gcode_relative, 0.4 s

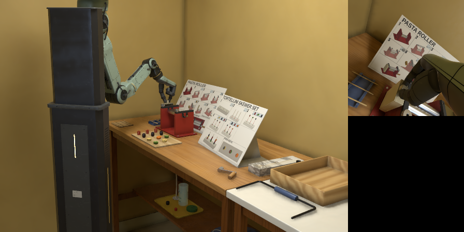R 639 -224 1017, 3 -2 -100, 66 -75 3, 0, tips 20 42 148, 22 70 150, 8 54 76, -13 52 67. Base. Camera -1865 -843 1523, 95 22 -23, 23 -97 1

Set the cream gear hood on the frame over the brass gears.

G91 G1 X-4.1 Y-4.3 Z-0.3 A0.0 B0.0 C0.0 S0.4
